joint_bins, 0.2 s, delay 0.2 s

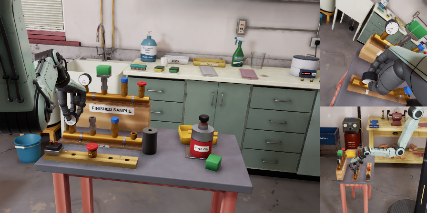R joints -35 14 89 -20 -71 32, 595 296 115, 0 0 -100, 100 5 0, 25, tips 13 33 148, 31 73 150, 8 81 152, -13 52 67. Torso joints 835. Base. Camera -210 -403 530, 87 35 -34, 39 -92 5

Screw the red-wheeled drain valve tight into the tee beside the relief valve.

128 129 134 129 122 126 113 128 125 128 128 129 128 128 130 128 128 128 130 128 128 128 128
